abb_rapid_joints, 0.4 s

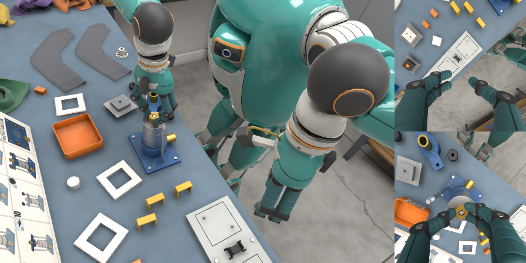R joints 109 22 -75 92 93 -89 -36, 388 99 141, 0 -1 -100, -64 77 0, 14, tips 0 -16 145, 12 15 146, -12 16 145. L joints 6 93 36 120 -75 110 -100, 314 424 243, 0 0 -100, -72 -70 0, 30, tips 0 24 145, 12 -24 147, -12 -24 147. Torso joints 448. Base. Camera 560 542 629, -38 -55 -75, -89 45 12
T_ROB_R: MoveAbsJ [109.3,21.7,-74.7,92.4,93.5,-89.3,-36.4], vmax, fine, tool0;
T_ROB_R: g_MoveTo 13.9;
T_ROB_R: Set_thumb [0.0,-15.6,144.6];
T_ROB_R: Set_index [11.5,15.3,145.5];
T_ROB_R: Set_middle [-11.5,15.6,145.4];
T_ROB_L: MoveAbsJ [6.0,92.7,35.7,120.2,-74.6,110.1,-100.0], vmax, fine, tool0;
T_ROB_L: g_MoveTo 30.4;
T_ROB_L: Set_thumb [0.0,24.0,145.0];
T_ROB_L: Set_index [11.5,-23.6,146.7];
T_ROB_L: Set_middle [-11.5,-23.6,146.7];
Set_torso [448.4];
Set_base [0.0,0.0,0.0];

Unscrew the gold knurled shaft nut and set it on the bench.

T_ROB_R: MoveAbsJ [108.7,21.2,-74.0,92.2,92.8,-90.0,-87.9], vmax, fine, tool0;
T_ROB_R: g_MoveTo 0.0;
T_ROB_R: Set_thumb [0.0,13.6,128.1];
T_ROB_R: Set_index [11.5,-7.1,135.1];
T_ROB_R: Set_middle [-11.5,-5.5,135.5];
T_ROB_L: MoveAbsJ [5.9,92.6,35.5,120.2,-74.7,110.0,-100.0], vmax, fine, tool0;
T_ROB_L: g_MoveTo 30.7;
T_ROB_L: Set_thumb [0.0,25.1,144.9];
T_ROB_L: Set_index [11.5,-23.7,146.3];
T_ROB_L: Set_middle [-11.5,-23.7,146.3];
Set_base [-0.1,0.2,0.0];
